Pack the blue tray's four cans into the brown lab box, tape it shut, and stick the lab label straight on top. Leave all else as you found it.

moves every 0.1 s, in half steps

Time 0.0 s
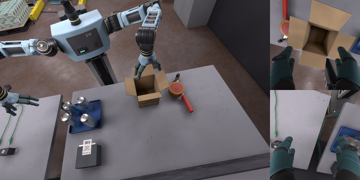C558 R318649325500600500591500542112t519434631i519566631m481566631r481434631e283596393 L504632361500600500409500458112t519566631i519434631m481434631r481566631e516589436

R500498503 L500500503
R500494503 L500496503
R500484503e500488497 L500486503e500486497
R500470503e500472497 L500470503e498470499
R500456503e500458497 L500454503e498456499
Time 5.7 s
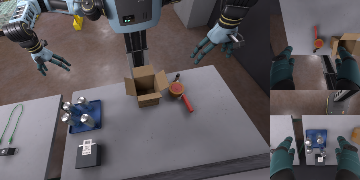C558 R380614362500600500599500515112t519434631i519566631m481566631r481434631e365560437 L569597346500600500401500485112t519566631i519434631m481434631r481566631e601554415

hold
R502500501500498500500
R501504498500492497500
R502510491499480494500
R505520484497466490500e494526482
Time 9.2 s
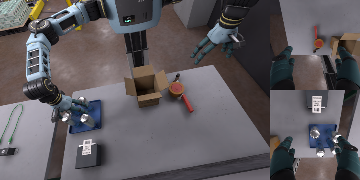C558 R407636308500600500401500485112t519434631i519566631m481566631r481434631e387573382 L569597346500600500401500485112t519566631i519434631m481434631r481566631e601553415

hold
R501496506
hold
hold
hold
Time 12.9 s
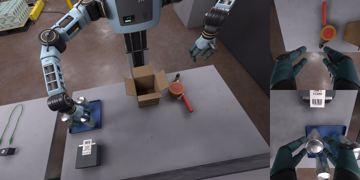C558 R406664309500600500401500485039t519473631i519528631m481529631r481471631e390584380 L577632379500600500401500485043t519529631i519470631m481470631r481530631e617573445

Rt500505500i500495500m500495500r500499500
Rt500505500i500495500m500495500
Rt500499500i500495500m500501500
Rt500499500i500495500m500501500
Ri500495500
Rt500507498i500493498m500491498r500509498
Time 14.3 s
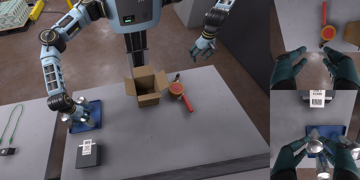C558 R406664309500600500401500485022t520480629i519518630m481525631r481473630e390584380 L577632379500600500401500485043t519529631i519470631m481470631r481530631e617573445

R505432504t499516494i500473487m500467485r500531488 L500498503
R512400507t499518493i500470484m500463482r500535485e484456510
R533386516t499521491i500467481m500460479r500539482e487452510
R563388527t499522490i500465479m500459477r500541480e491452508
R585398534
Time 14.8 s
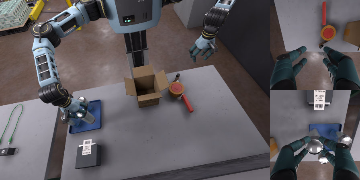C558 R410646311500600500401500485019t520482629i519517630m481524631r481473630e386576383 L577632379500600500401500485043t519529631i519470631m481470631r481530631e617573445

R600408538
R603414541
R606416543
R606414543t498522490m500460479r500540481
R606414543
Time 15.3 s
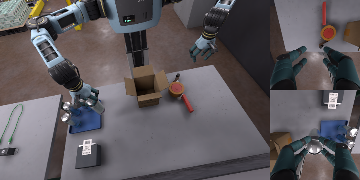C558 R430629318500600499401500485017t520483629i519516630m481524631r481473630e388569382 L577632379500600500401500485043t519529631i519470631m481470631r481530631e617573445

R606416543
R609418543
R612424546e551462474
R616436546e561462472
R619450549500500500500e566466471
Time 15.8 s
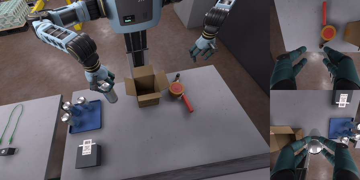C558 R456611327500600500401500485017t520483629i519516630m481524631r481473630e397562377 L577632379500600500401500485043t519529631i519470631m481470631r481530631e617573445

R624466550e572474470
R625480551e580480469
R627490552e586484472
R627494552e591488475
R627496552e597488480
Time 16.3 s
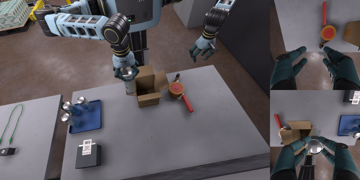C558 R483607338499600500401499485017t520483629i519516630m481524631r481473630e414557371 L578632379500600500401500485043t519529631i519470631m481470631r481530631e617573445

R625498551
R621498550
R608498545
R584496536
R554496525
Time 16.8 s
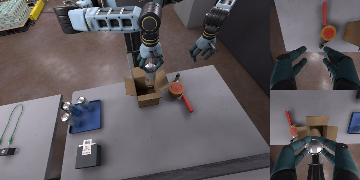C558 R508607347499600500401499485017t520483629i519516630m481524631r481473630e435556369 L578632379500600500401500485043t519529631i519470631m481470631r481530631e617573445

hold
R505498507
hold
hold
hold
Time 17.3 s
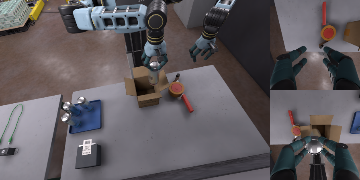C558 R512607349499600500401499485017t520483629i519516630m481524631r481473630e438556369 L578632379500600500401500485043t519529631i519470631m481470631r481530631e617573445

hold
hold
R496496502
R493496502
hold
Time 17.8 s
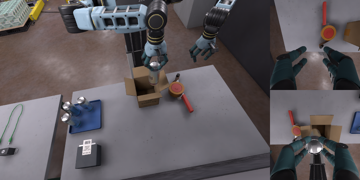C558 R512607349500600500401499485017t520483629i519516630m481524631r481473630e437556369 L578632379500600500401500485043t519529631i519470631m481470631r481530631e617573445

hold
hold
hold
R491514505
R484536510501498498500
R481564511
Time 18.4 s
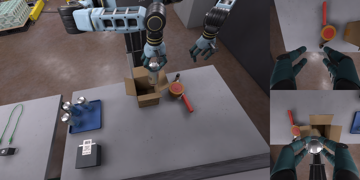C558 R511610349500600500401500485017t520483629i519516630m481524631r481473630e436557369 L578632379500600500401500485043t519529631i519470631m481470631r481530631e617573445

R483582509
R485596506500500497500
R489602504501500496500
R488606503501500493500t498520490m500460478r500541480
R486608502502500488500
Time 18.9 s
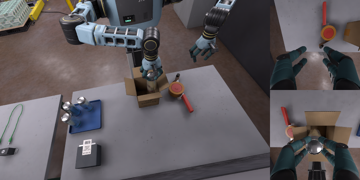C558 R508631350502600501401502485017t520483629i519516630m481524631r481473630e432566366 L578632379500600500401500485043t519529631i519470631m481470631r481530631e617573445

R483610502502500488500
R483608502502500488500e480554497
R484598500502500488500e487546497
R487584500500500490500
R492566501501500493500
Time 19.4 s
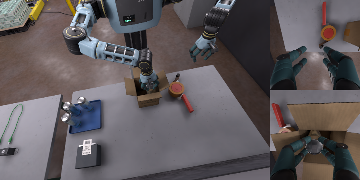C558 R506654349510599502402510485017t520483629i519516630m481524631r481473630e428577365 L578632379500600500401500485043t519529631i519470631m481470631r481530631e617573445

R493548502
R496534502500500497500
R496526502
hold
R498504503
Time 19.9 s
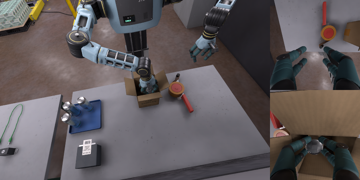C558 R505663349512599502402512485017t520483629i519516630m481524631r481473630e428582366 L578632379500600500401500485043t519529631i519470631m481470631r481530631e617573445

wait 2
R498498503t499510496i500482492m500478492r500522493
Rt500501500i500501500m500499500r500501500
Rt500498500i500502500m500502500r500498500
Rt500496500i500504500m500504500r500496500
Rt499487501i500515501m500510500r500490500
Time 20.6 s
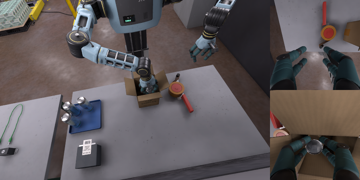C558 R505663350512599502402512485021t520481629i519519630m481527631r481469631e428582366 L578632380500600500401500485043t519529631i519470631m481470631r481530631e617573445

Rt499479502i500522501m500516500r500485500
Rt498481502i500517501m500511500r500485500
Rt499490501m500505500r500492500
Rt499498500r500496500
hold
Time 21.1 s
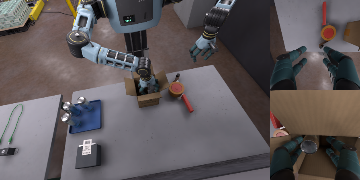C558 R505663350512599502402512485060t519461631i519537631m481539631r481454631e428582366 L578632379500600500401500485043t519529631i519470631m481470631r481530631e617573445

R496490502r500501500
R494474501
R492454501r500502500
R492440501r500504500
R489422501r500507500
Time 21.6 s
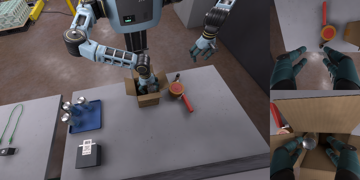C558 R505656349512599502402512485059t519462631i519538631m481539631r481455631e426579366 L578632379500600500401500485043t519529631i519470631m481470631r481530631e617573445

R487402500r500507500
R463400499500500503500
R428420494
R392450491
R371476489502500504500
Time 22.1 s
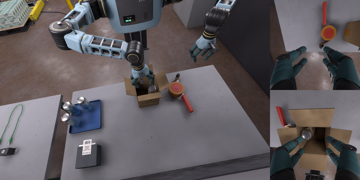C558 R495639348512599501402512485059t519462631i519538631m481539631r481462631e415570368 L578632380500600500401500485043t519529631i519470631m481470631r481530631e617573445

R363492489501500506500e398488539
R361498489
R362500487501500506500
R361500489501500506500
R361500489501500506500
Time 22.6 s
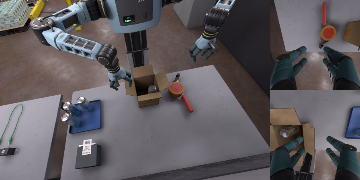C558 R465638345509600501402509485059t519462631i519538631m481539631r481462631e392570378 L578632379500600500401500485043t519529631i519470631m481470631r481530631e617573445

R361502489501500506500
R361502489501500506500
R361502489501500506500
R361500489499500507500
R361500489e453510565
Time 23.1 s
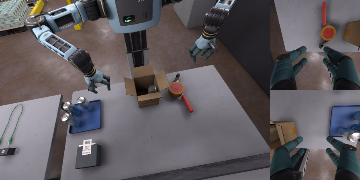C558 R436638342507600501401507485059t519462631i519538631m481539631r481462631e376573394 L577632379500600500401500485043t519529631i519470631m481470631r481530631e617573445

R363500489e461508561
R362500490501500506500e467508558
R362502490499500507500e475510551
R361504489
R378526490499500507500
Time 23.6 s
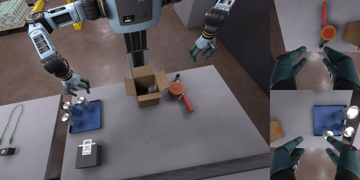C558 R406638339504600500401504485059t519462631i519538631m481539631r481462631e369575407 L577632379500600500401500485043t519529631i519470631m481470631r481530631e617573445

R408560493
R444580496
R473576499499500504500
R489556501
R498530503
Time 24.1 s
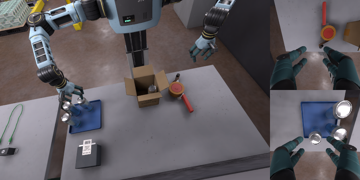C558 R394650338501600501401501485059t519462631i519538631m481539631r481462631e368577408 L577632379500600500401500485043t519529631i519470631m481470631r481530631e617573445

hold
hold
hold
hold
hold
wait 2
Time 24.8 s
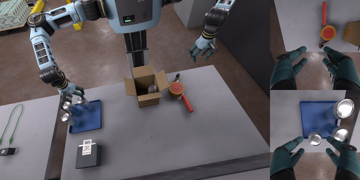C558 R394653338501600500401501485059t519462631i519538631m481539631r481462631e368578408 L577632379500600500401500485043t519529631i519470631m481470631r481530631e617573445

R502500501
hold
hold
R502498501
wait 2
R498514506499500502500t500505500i500495500m500495500r500505500
R495528509
R494542508t500505500i500495500m500495500r500505500
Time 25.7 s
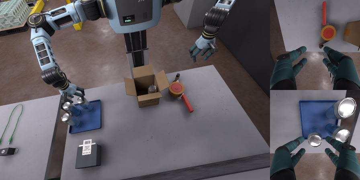C558 R394656338500600500401500485052t519466631i519534631m481535631r481465631e368578407 L577632379500600500401500485043t519529631i519470631m481470631r481530631e617573445

R494548508t500505500i500495500m500495500r500505500
R496546505t500505500i500495500m500495500r500505500
R499538504t500505500i500495500m500495500r500505500
R500524503t500505500i500495500m500495500r500505500
Rt500505500i500495500m500495500r500505500
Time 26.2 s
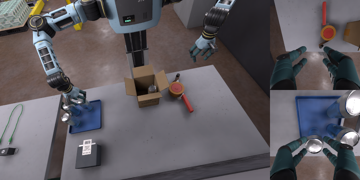C558 R393664339500600500401500485039t519473631i519528631m481529631r481471631e369579406 L577632379500600500401500485043t519529631i519470631m481470631r481530631e617573445

Rt500505500i500495500m500495500r500499500
Rt500505500i500495500m500495500r500499500
Rt500499500i500495500m500499500
Ri500495500
Rt500511497i500485495m500484495r500516496
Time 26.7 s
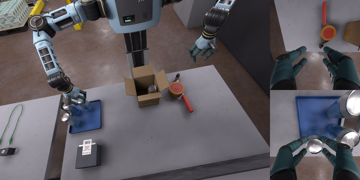C558 R393664339500600500401500485034t519473631i519523631m481527631r481470631e369579406 L577632379500600500401500485043t519529631i519470631m481470631r481530631e617573445

Rt500523491i500471487m500469487r500532488
Rt500531486i500461478m500459478r500543479
Rt500526489i500465481m500463482r500538483
Rt499519494i500472487m500471488r500529489
hold
Rt499517494
hold
R500488503
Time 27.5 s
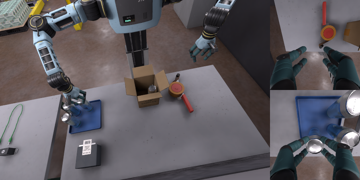C558 R393664339500600500401500485027t519478630i519521631m481524630r481474631e369579406 L577632379500600500401500485043t519529631i519470631m481470631r481530631e617573445

R500468503
R503438502t499519493i500470485m500469486r500531487
R510408503t499522491i500467482m500465483r500534484
R531392509t499524489i500463479m500462480r500538481
R557392515t499526489i500462478m500460479r500540480
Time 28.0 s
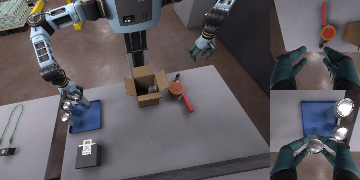C558 R396649339500600499401500485026t519479630i519521630m481524630r481474630e368578409 L577632379500600500401500485043t519529631i519470631m481470631r481530631e617573445

R581402521t499525489m500460478
R597412523
R603418525e516476470
R606420528e518474461
R606422528e524466457
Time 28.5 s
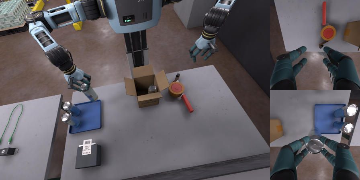C558 R416631344499600499401499485024t520480629i519520630m481524630r481474631e369574406 L577632379500600500401500485043t519529631i519470631m481470631r481530631e617573445

R607424529e529466451
R606422528
R606422528
R607426529
R610430529
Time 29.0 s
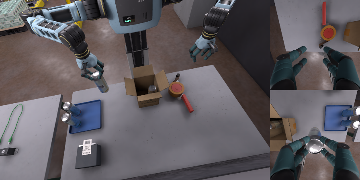C558 R439615349499600499401499485024t520480629i519520630m481524630r481474631e376567396 L577632379500600500401500485043t519529631i519470631m481470631r481530631e617573445

R616440531t498523490i501463478m501460478r501540479
R619452533
R624466534
R626478534501500498500e587460439
R628488532e594464442
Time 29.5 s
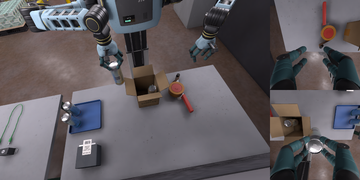C558 R465607355499600500401499485024t520480629i519520630m481524630r481474631e391558382 L578632379500600500401500485043t519529631i519470631m481470631r481530631e617573445

R628494535e602466448
R628498535
R628498535
R626498534
R620496532
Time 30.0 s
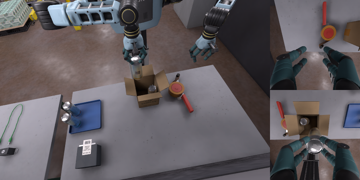C558 R492607362499600500401499485024t519480629i519520630m481524630r481474631e414552372 L578632379500600500401500485043t519529631i519470631m481470631r481530631e617573445

R606496531
R583498525
R553498519i501463478m501460478r501540479
Ri501463478m501460478r501540479
Ri501463478m501460478r501540479
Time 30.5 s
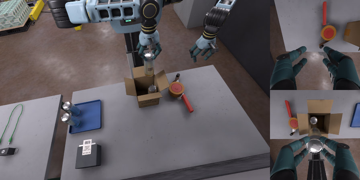C558 R506607366499600500401499485024t519480629i519520630m481524630r481474631e430551370 L578632379500600500401500485043t519529631i519470631m481470631r481530631e617573445

Ri501463478m501460478r501540479
Ri501463478m501460478r501540479
Ri501463478m501460478r501540479
Rt498523491i501463478m501460478r501540479
Ri501463478m501460478r502540479
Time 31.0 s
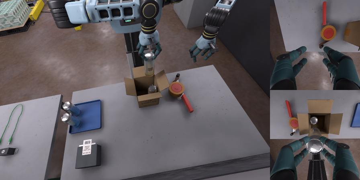C558 R507607366500600500401500485023t519480629i519520630m481524630r481474631e430551370 L578632379500600500401500485043t519529631i519470631m481470631r481530631e617573445

Ri502463478m502460478r502540479
Ri502463477m502460478r502540478
Ri502463478m502460478r502540478
Ri502463478m502460478r502540478
Ri502464478m502460478r502540478
Ri502464478m502460478r502540478
Ri502464478m502460478r502540478
R496500502i502464478m502460478r502540478
R496516502i502464478m502460478r502540478
R496538502i502464478m502460478r502540478
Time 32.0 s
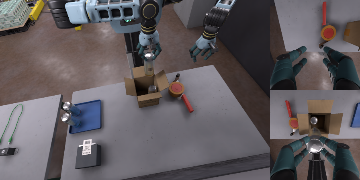C558 R506608366500600500401500485023t519480630i519519630m481524630r481474630e430552370 L578632379500600500401500485043t519529631i519470631m481470631r481530631e617573445

R497564500i502464478m502460478r502540478e505524491
R497584500i502464478m502460478r502540478e503530490
R496596499500502497500i502464478m502460478r502540478e500540487
R493602499501502493500i502464478m502460478r502540478e494542488
R489606501500500490500i502464478m502460478r502540478e487550487
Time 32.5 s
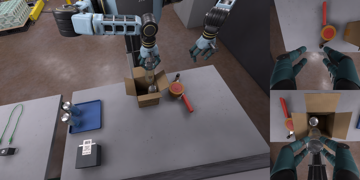C558 R506626365501600500401501485023t519480630i519519630m481524630r481474630e430559368 L578632379500600500401500485043t519529631i519470631m481470631r481530631e617573445

R485608503502500488500i502464478m502460478r502540478e483552489
R483610502502500488500i502464478m502460478r502540478
R482608501502500488500t498522491i502464478m502460478r502540478
R484598500502500488500i502464478m502460478r502540478
R488584503500500490500i502464478m502460478r502540478
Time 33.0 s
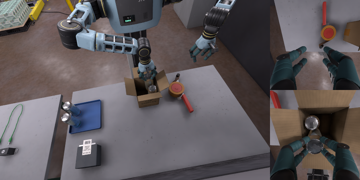C558 R504650365509600502401509485023t519480630i519519630m481524630r481474630e427571366 L578632379500600500401500485043t519529631i519470631m481470631r481530631e617573445

R490564503i502464478m502460478r502540478
R493548502499500494500i502464478m502460478r502540478
R496534502i502464478m502460478r502540478
R496526502i502464478m502460478r502540478
R496514502i502464478m502460478r502540478
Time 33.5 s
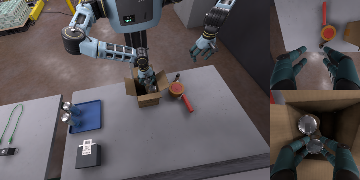C558 R503662365512599502402512485023t519480630i519519630m481524630r481474630e426577366 L578632379500600500401500485043t519529631i519470631m481470631r481530631e617573445

R498506503i502464478m502460478r502540478
Ri502464478m502460478r502540478
Ri502464478m502460478r502540478
Ri502464478m502460478r502540478
Ri502464478m502460478r502540478
R496498502t499512496i502480492m502478492r502522492
Rt500500499i500500499m500499500r500501500
Rt500498500i500502500m500502500r500498500
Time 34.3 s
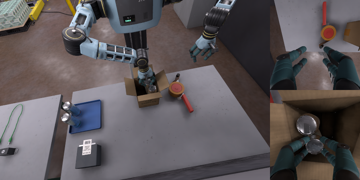C558 R503663365512599502402512485024t519480630i519520630m481524631r481474631e426578366 L578632379500600500401500485043t519529631i519470631m481470631r481530631e617573445

Rt500496500i500504500m500504500r500496500
R499498502t499489501i500512500m500510500r500490500
Rt499483501i500519500m500515500r500485500
Rt499484501i500515500m500511500r500486500
Rt500492500i500508500m500506500r500492500
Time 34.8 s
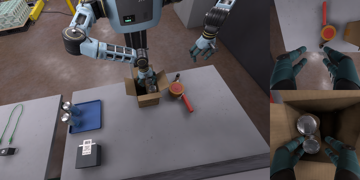C558 R503663365512599502402512485057t519463631i519536631m481537631r481460631e426578366 L578632379500600500401500485043t519529631i519470631m481470631r481530631e617573445

Rt500499500m500501500r500496500
hold
R496490502
R492474501r500501500
R492454501t500503500i500495500m500495500r500505500
